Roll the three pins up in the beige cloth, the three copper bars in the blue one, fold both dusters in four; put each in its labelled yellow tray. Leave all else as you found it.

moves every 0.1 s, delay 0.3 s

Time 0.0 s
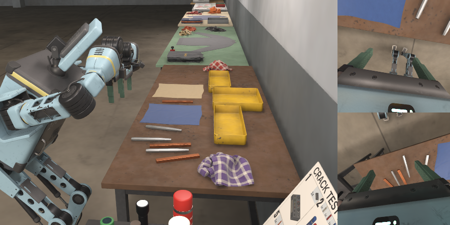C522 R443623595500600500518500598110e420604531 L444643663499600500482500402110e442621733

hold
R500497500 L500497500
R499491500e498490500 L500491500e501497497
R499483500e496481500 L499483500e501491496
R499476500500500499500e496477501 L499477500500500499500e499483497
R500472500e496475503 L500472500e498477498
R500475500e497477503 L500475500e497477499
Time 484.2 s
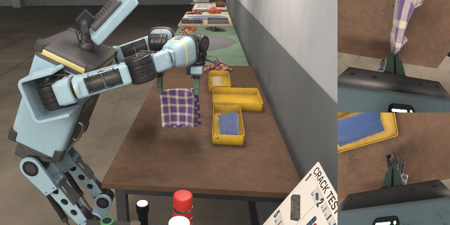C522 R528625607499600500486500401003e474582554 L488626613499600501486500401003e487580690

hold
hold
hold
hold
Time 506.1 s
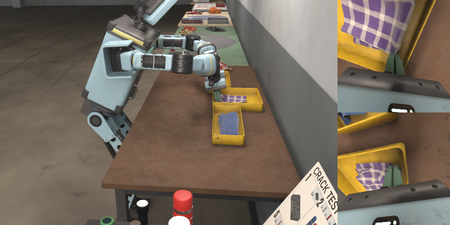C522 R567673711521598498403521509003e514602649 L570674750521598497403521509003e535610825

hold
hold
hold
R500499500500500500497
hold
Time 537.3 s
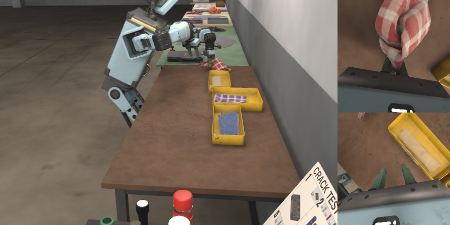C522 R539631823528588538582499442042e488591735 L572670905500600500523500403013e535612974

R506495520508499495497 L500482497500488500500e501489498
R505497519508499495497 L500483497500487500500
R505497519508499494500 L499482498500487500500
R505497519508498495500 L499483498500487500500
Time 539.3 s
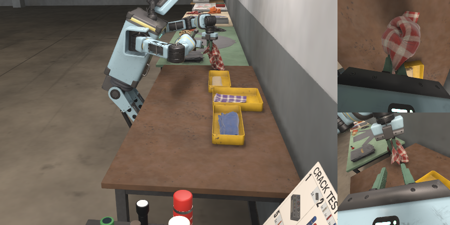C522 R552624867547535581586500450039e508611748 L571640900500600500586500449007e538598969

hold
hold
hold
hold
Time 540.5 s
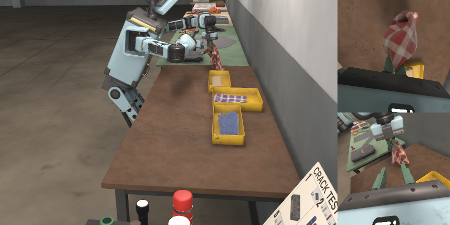C522 R552624867547534581586500450039e508611748 L571640900500600500586500449007e537597969

hold
R502501501501498502500
R506503501501496505497
R509504502502493508500e503475501
R511503502503492509500e504460504
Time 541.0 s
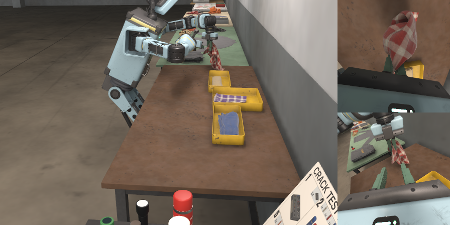C522 R552624868547534581587501450039e508611748 L571640900500600500586500449007e537597969

R511502501503493508500e504465506
R510500500502495507500e503479505
R509502500501497506500e504500504
R508501501502496506496e505515504
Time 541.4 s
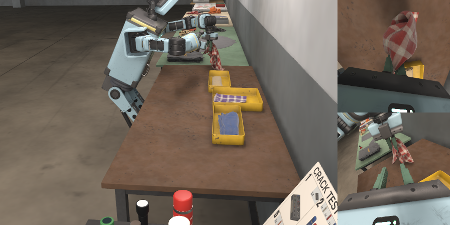C522 R556626868534536587590512459036e509601749 L571640900500600500586500449007e537597969

R508503502503494508500
R509502503503492510500 L500500500
R508504504503490511500
R508503505504490511496
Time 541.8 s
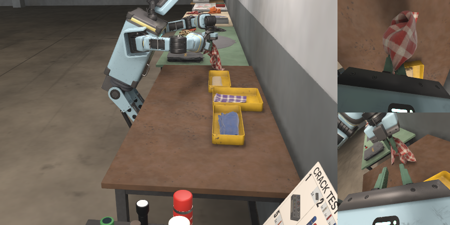C522 R559626869525537590591522466032e511599751 L571640900500600500586500449007e537597969

R507503506504491511500
R505503507504491511500
R502504509504491511500
R500504511504491511500
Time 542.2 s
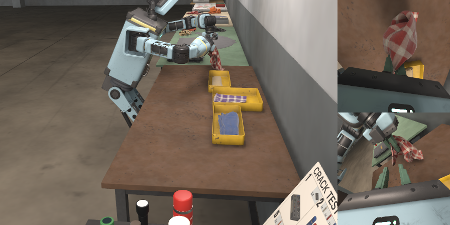C522 R563628870506534594590539480028e514613756 L571640900500600500586500449007e537597969

R499504514503493508500
R498505516501495506497
R498505518
R498506518
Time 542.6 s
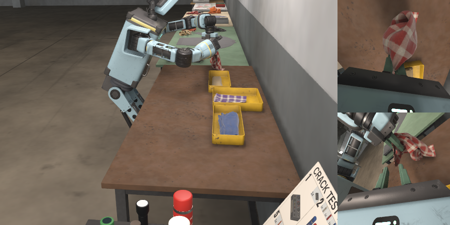C522 R564629875488528595584554495028e519621764 L571640900500600500586500449007e537597969

R497506518
R497505518
R497504515
R498503511
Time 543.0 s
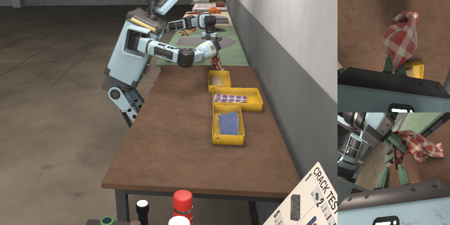C522 R563631882484528595582557498025e522623771 L571640900500600500586500449007e537597969

R499502505
hold
R500500500
hold
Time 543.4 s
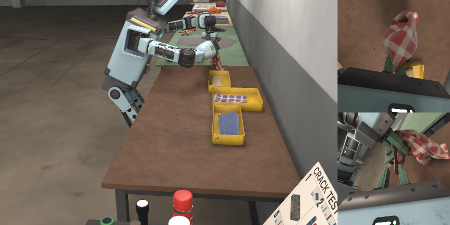C522 R562633888484528595582557497025e524624775 L571640900500600500586500449007e537597969

R500500500501500500475
hold
hold
hold
hold
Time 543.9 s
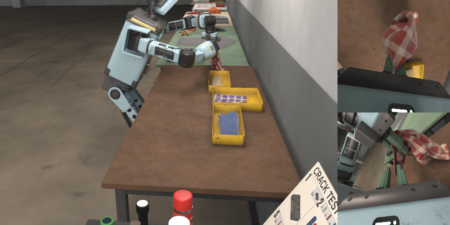C522 R562633888484527595582557498011e524624775 L571640900500600500586500449007e537597969

hold
L500500500500500500540
L500500500500500500540
L500500500500499500540
L500500500500499500529
hold
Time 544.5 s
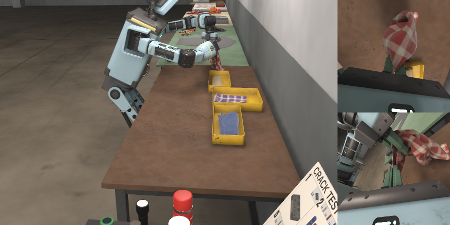C522 R562633888484527595582557498002e524624775 L571640900500600500586500449007e537597969

hold
hold
hold
hold
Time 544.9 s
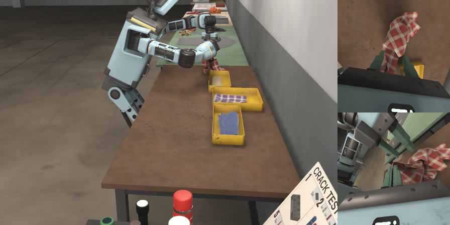C522 R562633888484527595582557498002e524624775 L571640900500600500587500450050e537597970

hold
hold
hold
hold
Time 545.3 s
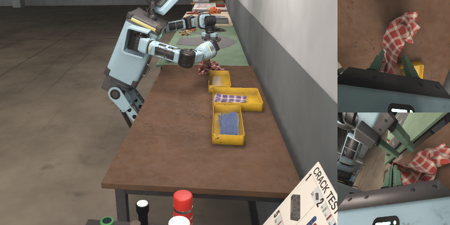C522 R562633888484527595582557498002e524624775 L571640900500600500587500450050e537597970

hold
hold
hold
hold
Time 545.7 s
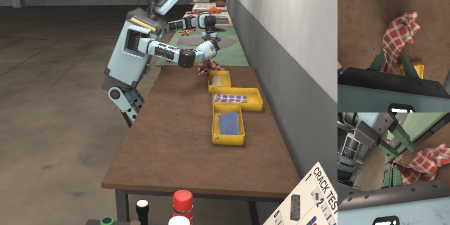C522 R562633888484527595582557498002e524624775 L571640900500600500587500450050e537597969

R500499499 L502494505
R498498497 L504486512
R496496495 L506478520500499500500
R495494494499500500500 L506474524499498500500
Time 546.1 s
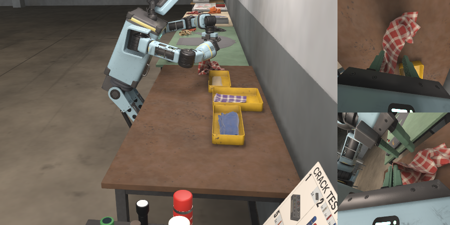C522 R562633888484527595582557498002e524624775 L571640900500600500587500450050e537597969

R495491491496500498500 L504475524496496500500
R493488489493501495500e498474486 L502480522493495501500
R493485488490501493500e498465485 L500485520489494502500
R493484487488501492500e496460485 L498488517487493502500
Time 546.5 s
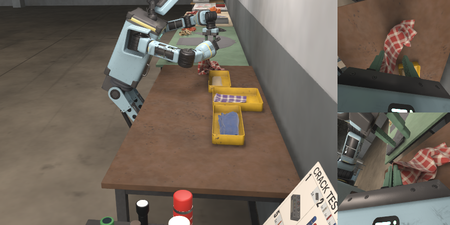C522 R560632886484527595582557497002e523623773 L573631908500600499587500451050e535594974

R493483485487502491500e494459486 L497490515486493503500
R492479484487502490500 L497491513486493503500
R492478483487501491500 L496494510486493502500
R492475481486501491500 L495495506486493502500
